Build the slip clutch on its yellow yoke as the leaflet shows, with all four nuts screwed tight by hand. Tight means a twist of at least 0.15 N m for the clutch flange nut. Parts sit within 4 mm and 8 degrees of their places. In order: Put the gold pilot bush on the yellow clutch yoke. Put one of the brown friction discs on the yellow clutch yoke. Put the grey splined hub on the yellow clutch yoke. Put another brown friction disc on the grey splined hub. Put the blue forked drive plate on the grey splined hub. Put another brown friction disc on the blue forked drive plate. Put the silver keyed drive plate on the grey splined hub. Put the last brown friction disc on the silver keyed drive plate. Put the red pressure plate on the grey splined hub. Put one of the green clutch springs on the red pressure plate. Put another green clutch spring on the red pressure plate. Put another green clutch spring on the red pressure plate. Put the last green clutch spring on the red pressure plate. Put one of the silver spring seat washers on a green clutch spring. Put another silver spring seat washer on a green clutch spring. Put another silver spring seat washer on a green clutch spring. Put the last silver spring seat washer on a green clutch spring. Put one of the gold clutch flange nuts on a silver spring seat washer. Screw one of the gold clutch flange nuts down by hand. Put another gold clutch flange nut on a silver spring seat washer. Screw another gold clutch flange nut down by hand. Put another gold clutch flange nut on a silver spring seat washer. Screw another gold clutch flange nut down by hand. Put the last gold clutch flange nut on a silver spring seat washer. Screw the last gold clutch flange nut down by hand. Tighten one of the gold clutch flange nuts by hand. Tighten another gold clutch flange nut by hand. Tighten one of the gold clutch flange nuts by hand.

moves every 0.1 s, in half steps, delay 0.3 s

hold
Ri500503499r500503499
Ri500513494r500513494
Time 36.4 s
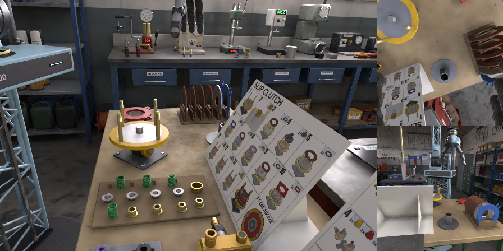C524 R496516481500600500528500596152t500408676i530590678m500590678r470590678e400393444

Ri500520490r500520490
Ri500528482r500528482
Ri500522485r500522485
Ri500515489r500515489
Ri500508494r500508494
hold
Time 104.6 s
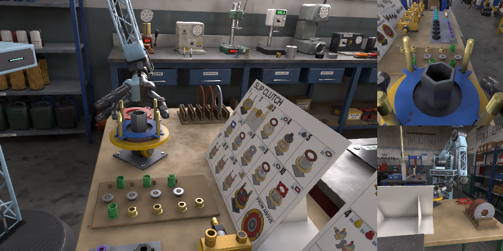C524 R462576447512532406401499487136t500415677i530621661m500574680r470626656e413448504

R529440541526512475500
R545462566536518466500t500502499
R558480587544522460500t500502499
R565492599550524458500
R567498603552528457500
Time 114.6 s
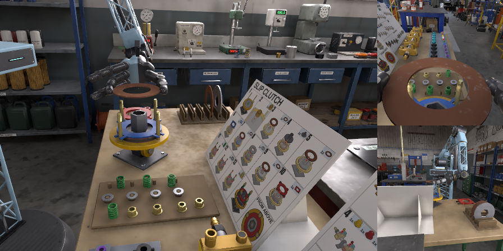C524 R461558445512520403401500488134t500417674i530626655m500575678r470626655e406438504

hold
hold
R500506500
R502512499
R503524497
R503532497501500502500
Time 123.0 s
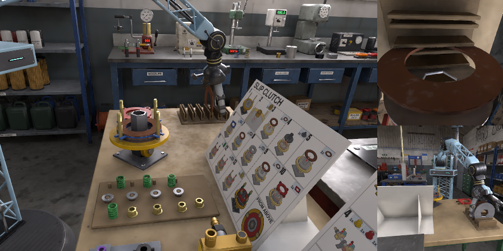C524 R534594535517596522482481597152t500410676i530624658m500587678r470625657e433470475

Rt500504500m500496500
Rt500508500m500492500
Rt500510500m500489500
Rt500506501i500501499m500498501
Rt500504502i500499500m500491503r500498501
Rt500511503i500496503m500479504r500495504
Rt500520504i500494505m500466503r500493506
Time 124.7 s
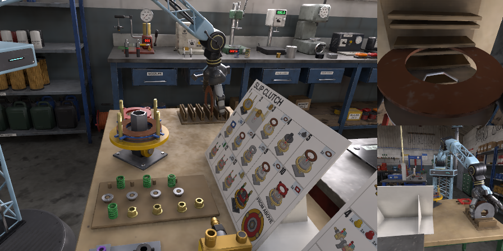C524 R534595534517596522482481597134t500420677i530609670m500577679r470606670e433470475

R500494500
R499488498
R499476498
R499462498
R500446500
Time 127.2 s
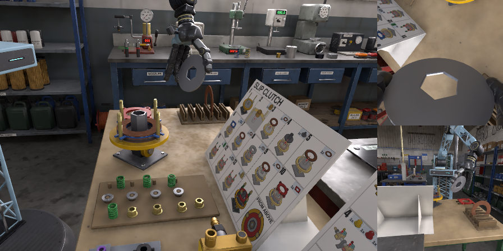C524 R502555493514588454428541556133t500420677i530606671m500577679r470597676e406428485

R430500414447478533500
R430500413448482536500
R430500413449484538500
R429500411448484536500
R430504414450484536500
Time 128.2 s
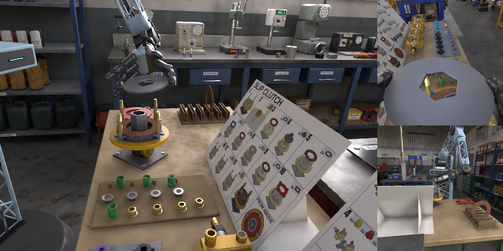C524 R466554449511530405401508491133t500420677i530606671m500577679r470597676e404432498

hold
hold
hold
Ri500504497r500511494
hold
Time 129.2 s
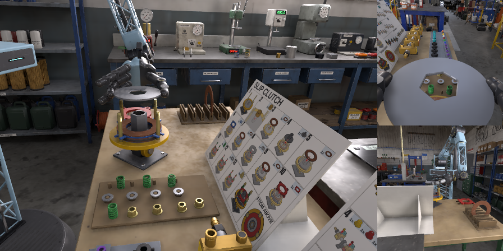C524 R462559444511521403401499488133t500420677i530606671m500577679r470608669e408439501

Rr500504497
hold
hold
R500504500
R500512500
R500524500502498499500
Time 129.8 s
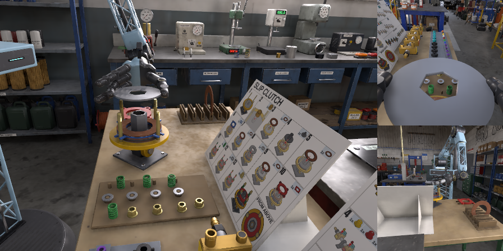C524 R462559444511521403401499488133t500420677i530606671m500577679r470619662e408439501

R500534500
R498538501
R500540500
R500538500
R499532498
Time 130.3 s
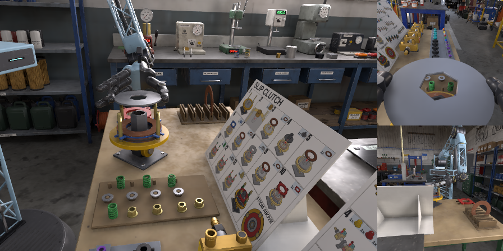C524 R462564444512522403401500488133t500420677i530606671m500577679r470619662e410442502

R499522498
R499514498
hold
hold
hold
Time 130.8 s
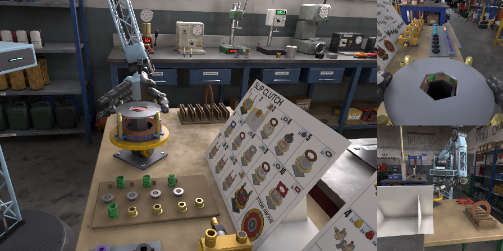C524 R463573445512522403401500487134t500420677i530606671m500577679r470619662e414449504

hold
R498502494496498501500
R498502492492498500500
R497504490490498501500
R497508490492500500500
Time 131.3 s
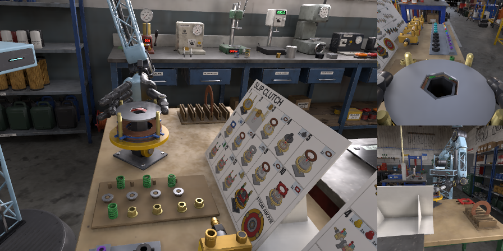C524 R463574445512523403401500487134t500421677i530606671m500578678r470619662e414450504

R497512490494500500500
R499516490
R499520490r500504497
R497522490
R497526490m500472503r500504497
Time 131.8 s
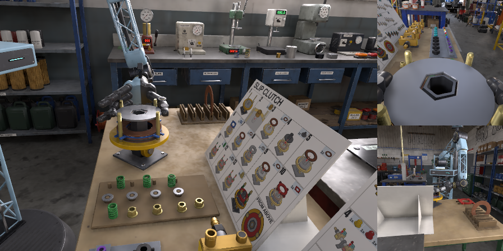C524 R463576444513518402401500487134t500420676i530606671m500577679r470619662e415454506

R497532490r500505496
R499538490i500504497
R501538489t500513503i500504497r500504496
R503538489
R503524489i500504497r500501499
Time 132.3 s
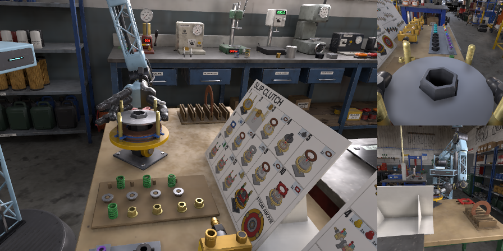C524 R462580445512520403401498487134t500419676i530614666m500577679r470624658e417456506

R501512489i500504497
Ri500504497
Ri500504496
Ri500504496
Rm500481502
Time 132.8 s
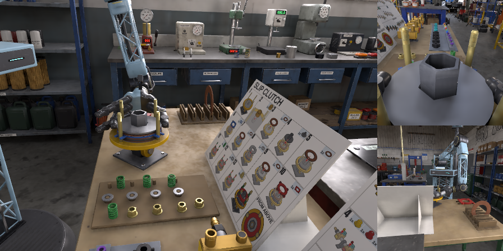C524 R462586444513518402401500487134t500418676i530621660m500576679r470627655e418463508

R499504490t500511503i500502498m500488502
R500504492t500503501i500501499m500496501
R499500496t500499500i500500501m500500501
R497496505
R497492511t500499500m500499500
R497486511t500499500i500501499m500499500
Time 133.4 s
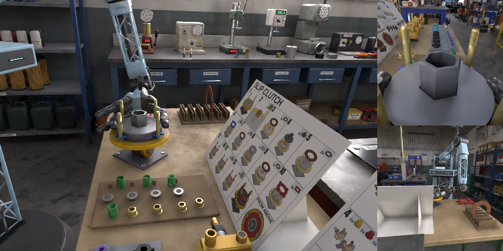C524 R463586444513518402401500487136t500418676i530622659m500578678r470627655e419463508

R497476505t500497500m500502500
R498460501t500494500i500502499m500507500
R500442500i500502499m500508500r500499501
R500426500m500506500r500498502
R499416498i500501499
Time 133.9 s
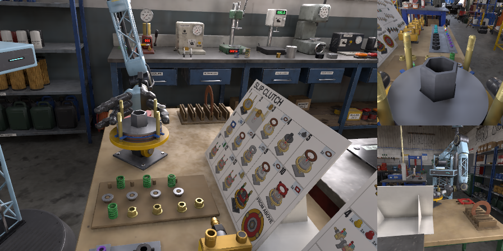C524 R462582446513517402401499487141t500415675i530622659m500580679r470627655e417461509

R500412500m500501500
R504414505501502498500
R515430523510504491500
R529450541521506481500
R549474567534510469500
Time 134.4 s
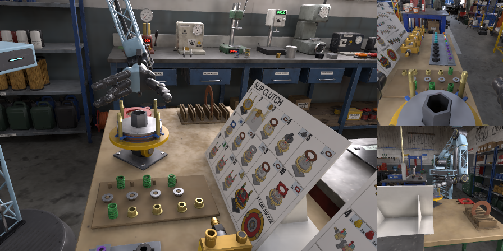C524 R462562446513518402401499487152t500410675i530623659m500587678r470625657e410445505

R563492585547516461500
R571504596552518457500
R574508599555518454500
R574510601556520456500
R574510599557524460500
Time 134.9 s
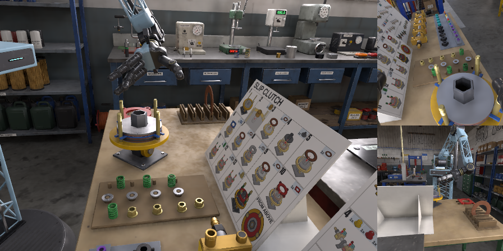C524 R473554462512541410403526499152t500410675i530623659m500587678r470625657e402432500

R576512598558528464500
R576512598559532466500
R574514599560534469500
R574514599560536471500
R575514596560540478500
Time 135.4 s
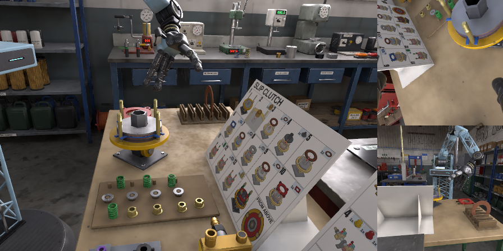C524 R493557489515574435423550539152t500410675i530623659m500587678r470625657e403429495

R575514596561542482500
R575518596561544486500
R572518593559542488500
R562526582552536491500
R551532564541528492500
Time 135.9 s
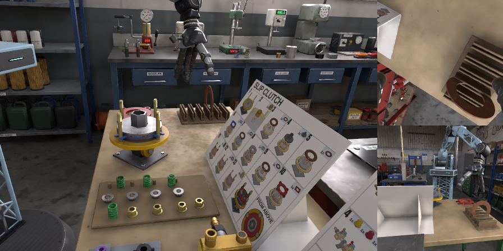C524 R512561515517595473456532584152t500410676i530623659m500587678r470625657e411435489

R531532541527518494500
R514528519515508495500
R502518506508502498500
hold
hold
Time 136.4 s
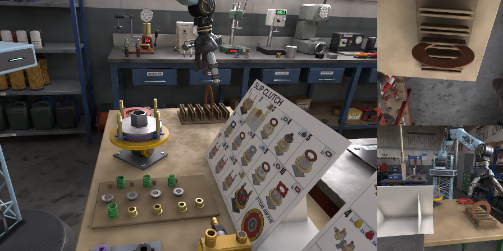C524 R525567533520598502482502598152t500410676i530623659m500587678r470625657e419446484

hold
R499512498
R499526498
R500548500
R501562502
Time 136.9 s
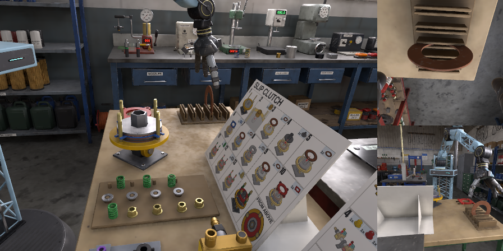C524 R525569533521598504482500598152t500410676i530623659m500587678r470625657e420447483

R500574500
R500576500
R498566499
R499552498
R499534498
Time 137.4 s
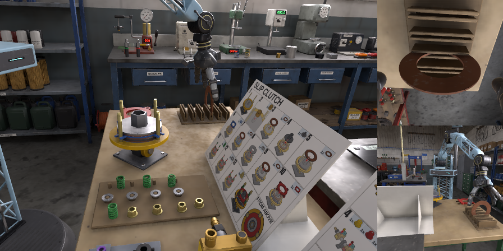C524 R525584533520598504482500598152t500410676i530623659m500587678r470625657e424453484

R500518500
R498508501
hold
R499500498
hold
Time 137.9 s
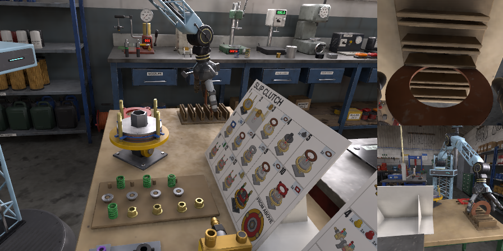C524 R525594533521598504482500598152t500410676i530623659m500587678r470625657e426460486

Rt500500499i500504496m500500499r500501499
Rt500499498m500497500
Rt500499499i500504496m500496501
Rt500501500i500504496m500494501r500501499
Rt500503501m500495501
Rm500496500
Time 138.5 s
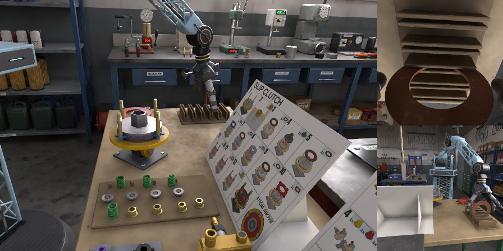C524 R525594533521598504482500598152t500410675i530623658m500586678r470626656e426460486

Ri500504496m500496500
Rt500502500m500496500
Rt500502500i500504496m500495500
Rt500503500i500504496m500495500
Rt500503500i500504496m500495500
Rt500504500i500504496m500495500
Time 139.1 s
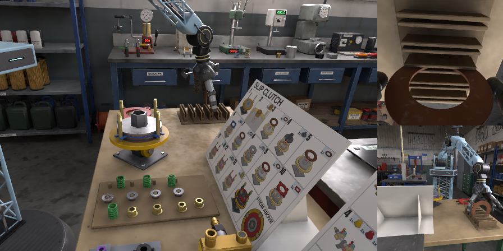C524 R525594533521598504482500598142t500413675i530624658m500578679r470626655e426460486

Ri500504496m500493500
R500496500t500505501
R500486500t500506501
R500470500t500509502m500494501
R499446498t500510502
R499426496t500512503
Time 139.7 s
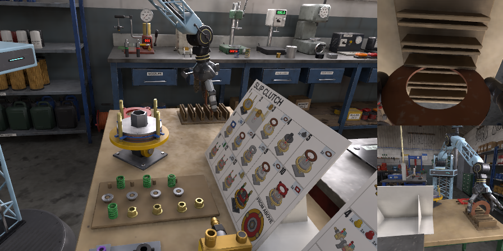C524 R525594533521598504482500598135t500415675i530626656m500574678r470626655e426460486

R496416493496498501500
R487418483490492503500
R471432465478482504500
R455444440465472508500
R438458420453464510500
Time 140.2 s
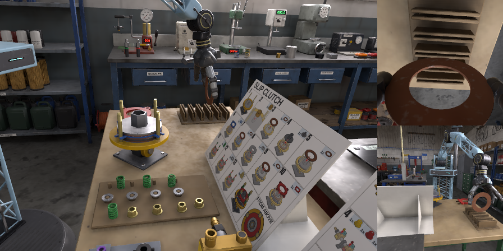C524 R525578532521598502481502598134t500420676i530626656m500578678r470626655e423452484

R431466408447460512500
R425472404443458513500
R426470399443458517500
R426472401442460522500
R428472400442464528500
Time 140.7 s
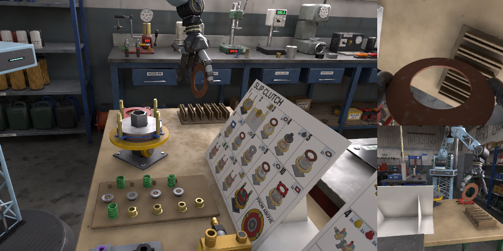C524 R511566513517595474452531582134t500421676i530626656m500578677r470626655e413438486

R426474401442466530500
R426474401443466532500
R426476399443468534500
R426482399443472538500
R425490397444478542500
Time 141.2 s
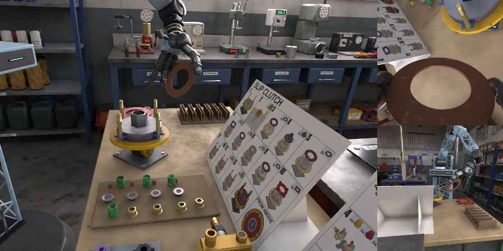C524 R492558487515576437421547539134t500421676i530626656m500578677r470626655e404429491

R425498397444480544500
R426502399446484543500
R430508406448486541500
R446516424458490534500
R460526445470492524500
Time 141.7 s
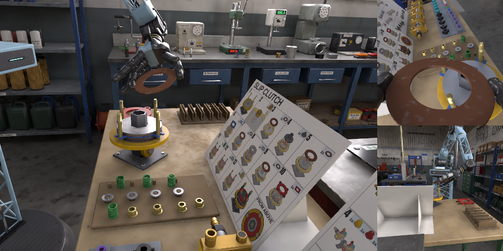C524 R472554460512544411403524499134t500421676i530626656m500578677r470626655e401428496

R479530471483496513500
R490526488
R498514499
hold
hold
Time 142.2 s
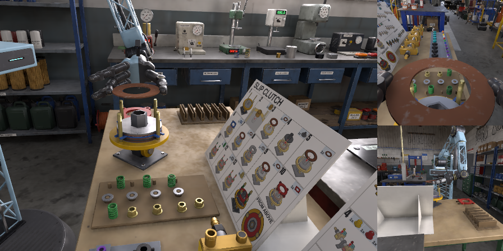C524 R462558445512521403401500488134t500421676i530626656m500578677r470626655e407437501

R502508499
R504516499
R504526499
R506534498498502501500
R504542499
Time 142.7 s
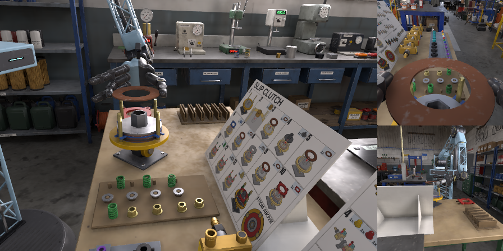C524 R462561445512521403401500488134t500421676i530626656m500578677r470626655e408439502

R504548499
R502550499
R499552498
R499552498
R499548498
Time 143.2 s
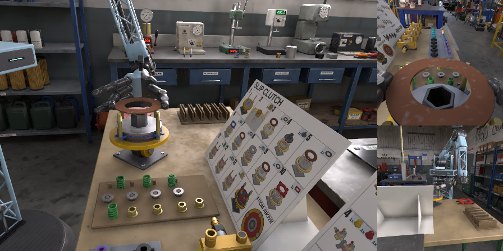C524 R463571445510520403401500489134t500421676i530626656m500578677r470626655e413448504

R499540498
R499532498
R499520498
R499512498
R499506498
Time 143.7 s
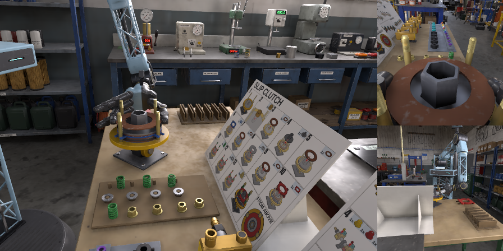C524 R463583445510520403401500489134t500421676i530626656m500578677r470626655e418459506

hold
hold
Rt500504501i500501499m500495501
Rt500499500i500501500m500499500
Rm500501500
Rt500499500
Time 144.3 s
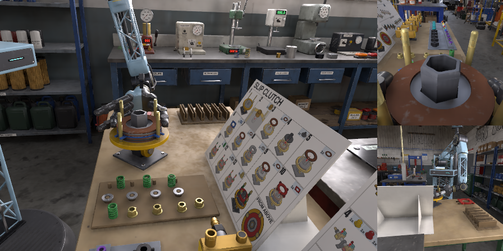C524 R463585445511520403401500489134t500421676i530626656m500579677r470626655e419461507

Ri500501499m500501500
Rt500499500
Rt500495500m500505500
Rt500491500m500509501r500499501
R500500500i500502498m500507501
R499498504t500494500
R497496511t500497500r500499501
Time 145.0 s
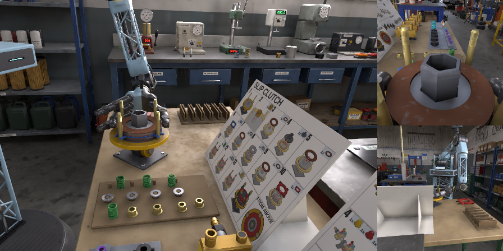C524 R463585445511520403401500489141t500417676i530625656m500582677r470626655e419461507

R496492516i500499500m500497502
R498486513t500501501m500497502
R500476506t500502501i500501499m500498501
R500458500t500503501i500503497m500499500
R499440498i500503497
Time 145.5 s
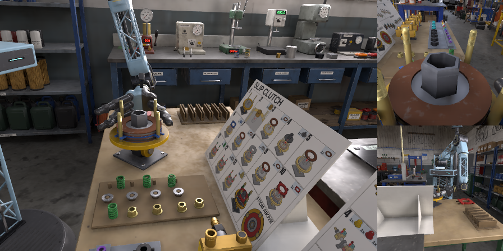C524 R463584447510520403401500489152t500407675i530625657m500589678r470625656e418461507

R500424500i500504496
R499418502501502498500i500503497
R497426511507504488500i500503497
R494440523514508477500i500503497
R489462541522516462500
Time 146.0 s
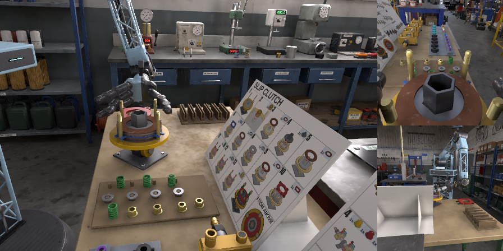C524 R462572447511520403401500489152t500410676i530620661m500588678r470625657e413450506

R488480556529522450500i500503497
R485492563535524442500
R484496565537526441500i500503497
R482496566537530441500i500503497
R484496565537534443500i500503497
